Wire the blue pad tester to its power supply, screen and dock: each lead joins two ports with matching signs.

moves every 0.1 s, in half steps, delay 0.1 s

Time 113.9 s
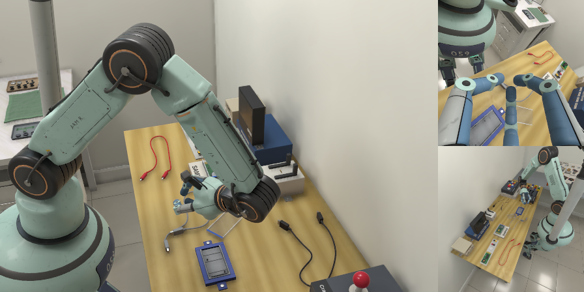C536 R472686451433552553563501578008t500482644i508504643m492505643e462585432

R496530529500464491500t500515494i485492490m515491490
R496530529500464491500t500499501i503502502m497502502
R496530529503464492500t500495504i508506505m492506505
R496530530503464492500
R497532528503464492500
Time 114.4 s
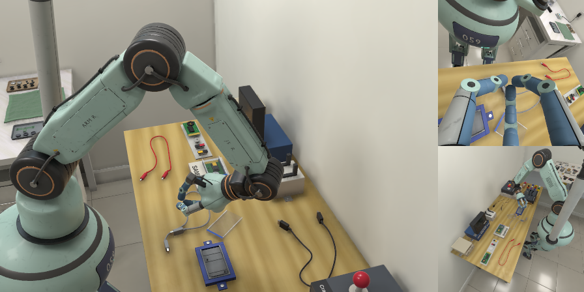C536 R471695458423557529532495595013t500484646i512507646m488507646e468589442

R496532529503464492500
R496530529504464494500i501501500m499501500
R496530529504464494500
R496530529506464493500
R495530527506464493500
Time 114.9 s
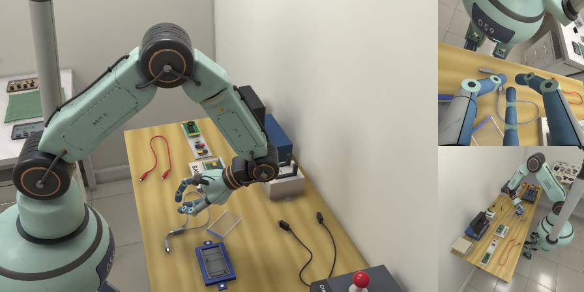C536 R470703465421561504498490600016t500484647i514508646m486508646e471593454

R495530527506464495500
R496530529506464495500
R496530529505464496500
R495530527505464497500
R493530528507462497500
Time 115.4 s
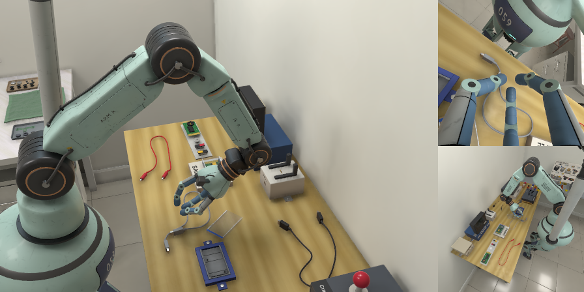C536 R469711471425564481464486592016t500484647i514508646m486508646e472598466

R493530528507462497500
R493530528507464497500
R495530527506466499500
R497524521504472500500
R496518515504480498500
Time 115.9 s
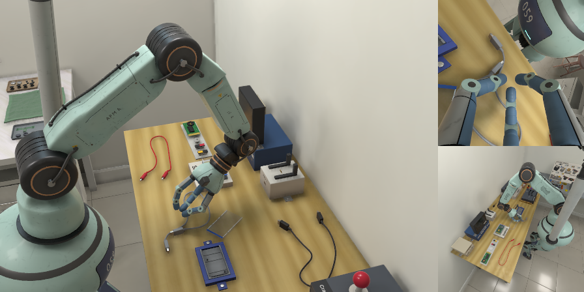C536 R467719478436566462436481575016t500484647i514508646m486508646e471602478

R497510508504488498500
hold
hold
R497506484487502495500t500504500i497498500m503498500
R493512470473504489500t500506498i493496497m507496497
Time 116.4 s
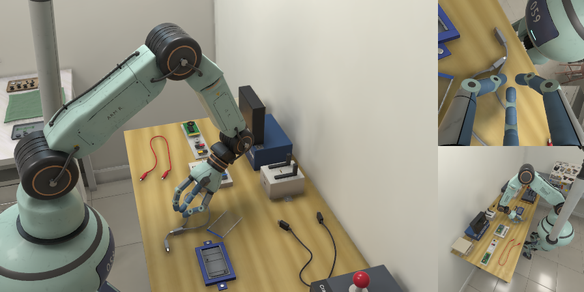C536 R467721477439567457432484572015t500485647i514508646m486508646e471603480

R488514466467504487500t500503500i497498500m503498500
R489514467470504488500t500507497i492495496m508495496
R495514480481502493500t500499500i502501501m498501501
R499512494t500505498i494496497m506497497
R500510500t500497502i503502502m497502502
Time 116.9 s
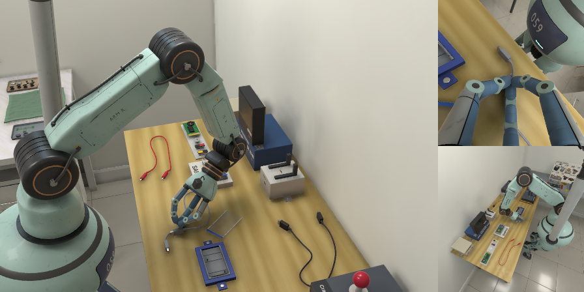C536 R465725471443562446434505575003t500490645i508505645m492505645e472607482

R500510500
hold
hold
hold
R498502501
R498504501
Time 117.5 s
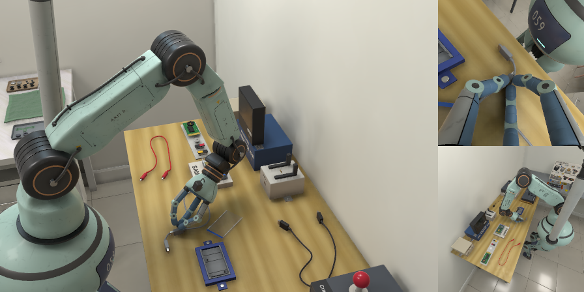C536 R465726471443562446434505575008t500488647i510506646m490506646e472608483

R500504500
hold
hold
R500504500
hold
R500504500
Rt500499500
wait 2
R500502496503500501500
R502502490505500502500
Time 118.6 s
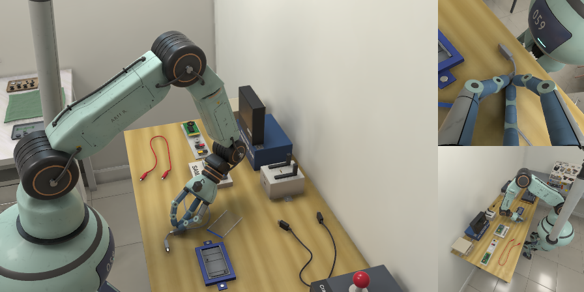C536 R465727471443562446434505575008t500488646i510506646m490506646e473608482

R503502488505500502500
R505502487505500502500t500498501
R505502487508500503500
R505502487513500505500t500497501i502501500m497500500
R503504488519500507500m496499501
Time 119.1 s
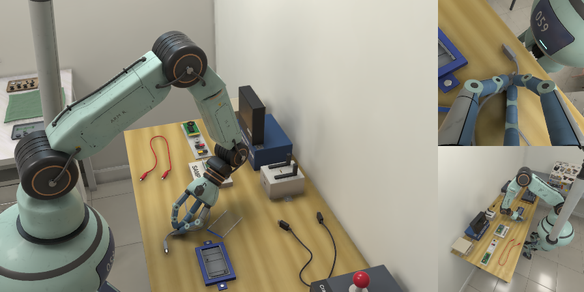C536 R466727468441563450434498575009t500486647i510506646m492508646e474607478

R502506490524500509500t500497500i503502500m493499501
R502508490527500510500m491500502
R502510490529500511500t500496499i504502500m488501503
R501510493530498512500m485502505
R500508496529498511500m483502506
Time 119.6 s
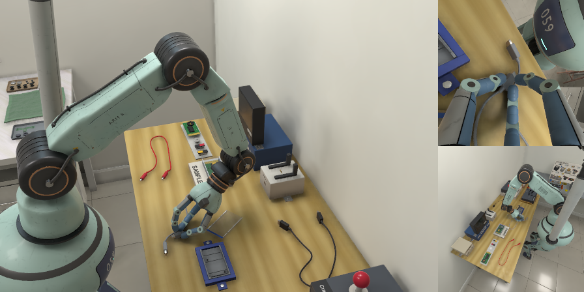C536 R467728466435568465435475572014t500481647i514508646m494508642e476606471

R498508496520500506500t500501500m481502506
Rt500501500i499500500m485501506
R499506498503500501500t500504499i495497498m494497503
Rt500506497i491495496m501494500
R498506496t500507497i490494495m503492498
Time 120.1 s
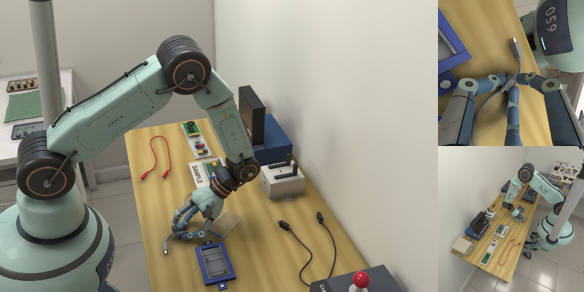C536 R467728466432568473436464568014t500482646i513508645m493510643e477606468

Rt500507497m503492498
hold
R500502500t500506498
hold
R500500500
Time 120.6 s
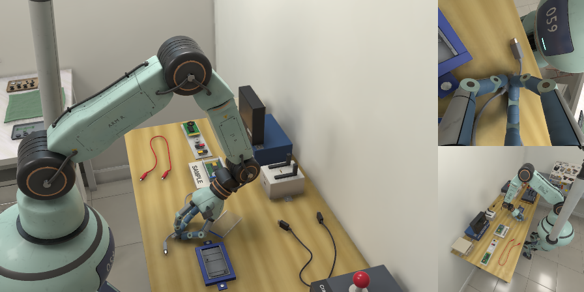C536 R467729465432568473436464568005t500486645i509503643m497507641e477606468

R498496501i495499499m500494500
R497492504t500505498
R496480506i495500498
R497470508t500504499i494500498m503496499
R498478505t500502500i496501499m503498499
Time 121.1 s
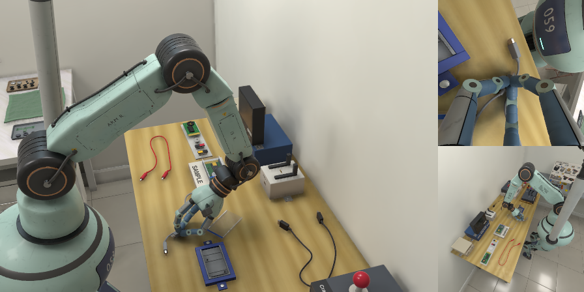C536 R466725466432569473436464568000t500490644i507502643m495504643e475602468

Rt500502499i495500498m504497498
Rt500496502i503504502m496502502
Rt500499500i499501500m500499500
R499500498t500496502i504504503m495503503
R502496495498492501500t500496502i504503503m495503503
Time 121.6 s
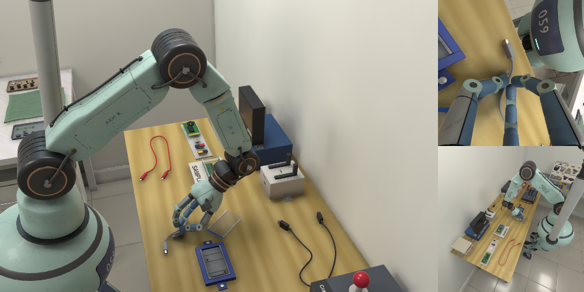C536 R466723467432569473436464568004t500488645i508504644m493504644e474602468

R503494492497484499500i505504502m494503502
R505492491496482497500t500497501i504503501m495503501
R504492489496482497500
R504492489495482498500m498501500
R504494489495482498500
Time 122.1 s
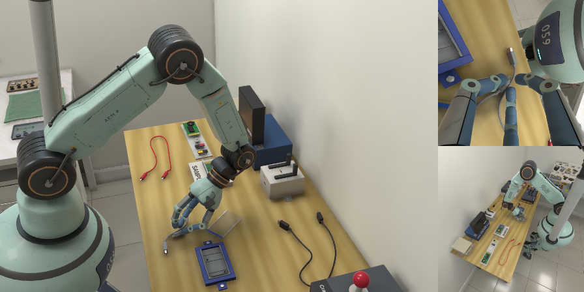C536 R467721464439568461426467558017t500483647i514508647m486508647e472600471

R501496493497488499500
hold
hold
hold
R496508511490504493500
R491514519479510488500
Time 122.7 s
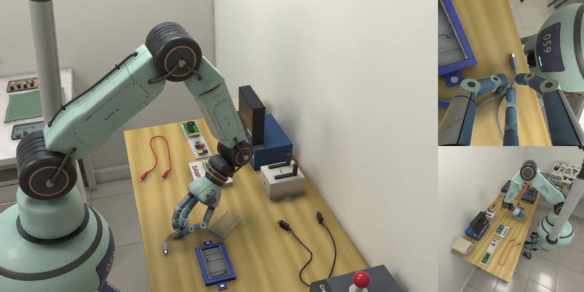C536 R467721463441568456423469555017t500483647i514508647m486508647e471600473

R487516524475512485500
R488516521475510485500
R493518512485506492500
R499516503
R503510492
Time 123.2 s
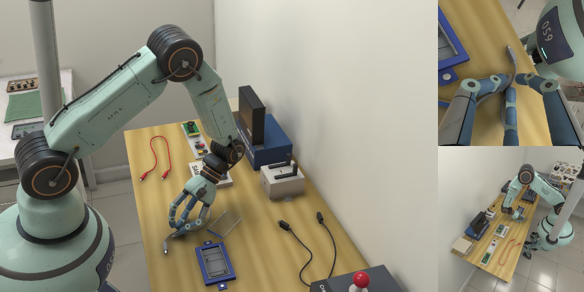C536 R465726467445566449425488565017t500483647i514508647m486508647e472604479

R507504486503500501500
R508504485509500505500
R508504485514500507500
R508506485517500508500
R507506488518500509500i501500500m499500500
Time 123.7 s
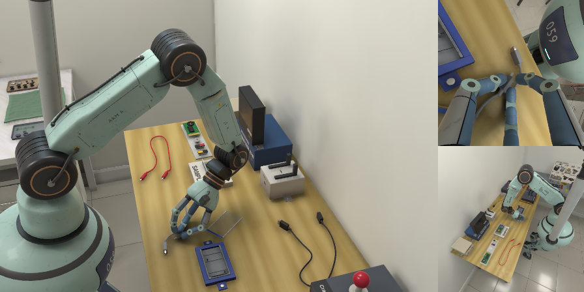C536 R467727464442567453426481564017t500483647i514508647m486509646e474605474

R505506491518500509500
R505506491518500509500t500498500i501501500m496499501
R502506495515500508500m495498501
R499504498510500507500t500499500m498499501
R498502501505500502500m499500500
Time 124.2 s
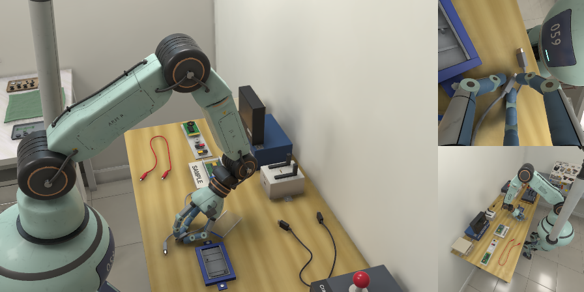C536 R468728462437568464428465560019t500483646i515509647m485509647e476606470

hold
R500502500t500498501
Rt500504501i496497500m504498500
Rt500502499i496497498m504498498
Rt500506498i491494496m509495496
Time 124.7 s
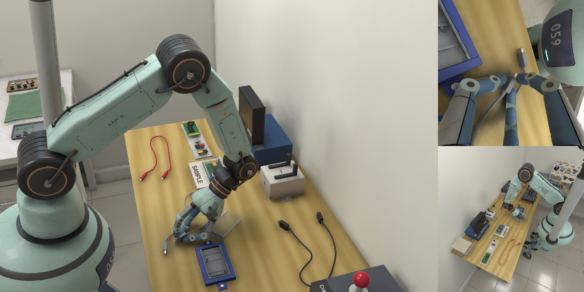C536 R468728462436569465428464559016t500485647i514508647m486508647e476605469

Rt500508496i488493494m512493494
Rt500505498i494496497m506496497
R500500500t500505498i494497497
Rt500506498i494496497m505495498
R500500500t500507497i493496496m506494496
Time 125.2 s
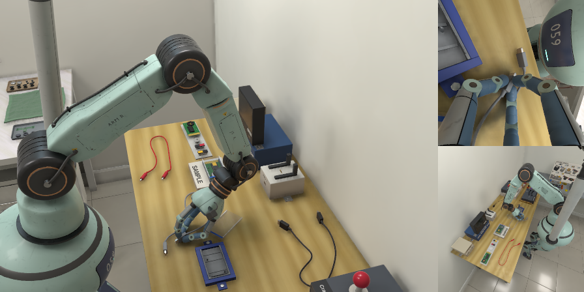C536 R468728462436568465428464559008t500487646i510506645m490507645e476605469

R500498500i492495496m507494496
R499496503
R498490505t500506497i496497498m505494497
R496478506t500504498i499499500m504495498
R496470506
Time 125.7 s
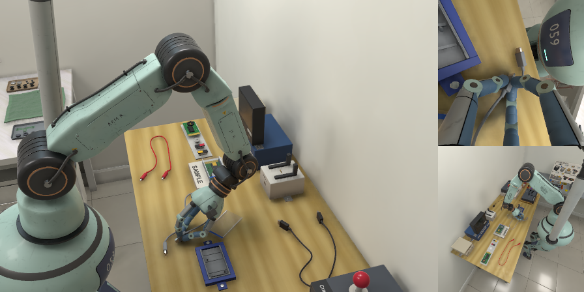C536 R467727463436569465428464559006t500487646i507504644m490507645e475603469

R497478504t500505498m504494497
hold
hold
Rt500504498i501500500m503494497
R500502500i502501501m502495498
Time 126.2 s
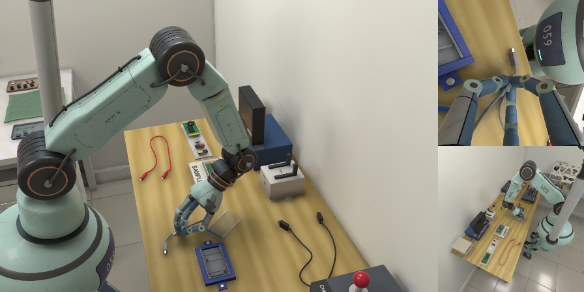C536 R467723463436569465428464559006t500487646i507504644m490506646e473601469

R503514496
R506524493t500503499i500501500m501497499
R506524495t500502499
R505516497m501498499
R501510497t500501499i501500500m501499499
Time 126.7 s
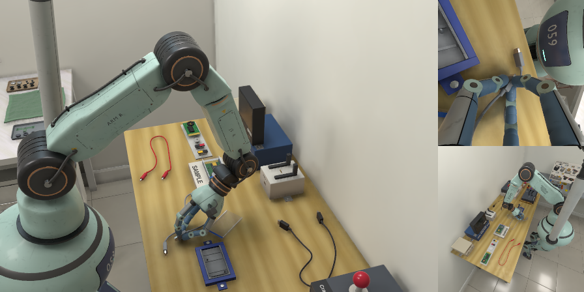C536 R468727462436569465428464559008t500487646i508505645m489506646e476605469

Rt500499500m499500500
Rt500497500i504501501m497501500
R500500500t500496500i504502501m497502500
hold
Ri504502500m498501500
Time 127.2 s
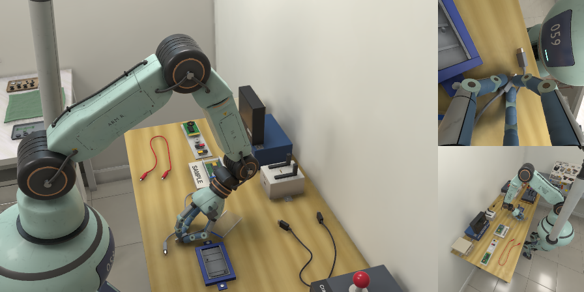C536 R468728462436569465428464559014t500483646i511506645m486508646e476605469

Ri504502501m498501501
Rt500499501i503502501
Ri502502501
hold
R502496499t500499500
R500492500
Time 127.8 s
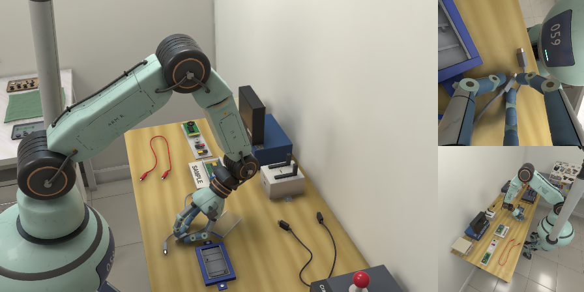C536 R468728462436569465428464559020t500482647i516509646m484509647e476605469

R500484500i501500500
R500476504499500498500t500501500i500499500m501499500
R504476522490494493500t500504498i495497498m505497498
R507480543482490491500t500501500i499500500m500499500
R508484556479488488500t500503499i496498498m504498498
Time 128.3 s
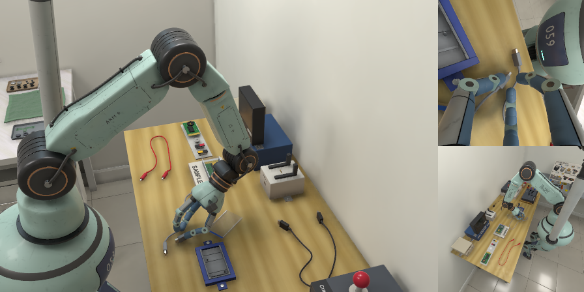C536 R469723465440569460425469559016t500483646i514508646m486508646e472601473

R507486552480488490500t500498501i502501501m499501501
R504490531488492493500t500502499i497498499m503498499
Rt500505498i494496497m507496497
R500500500500500500500t500508497i490494495m510494495
Rt500498502i503502502m497502502
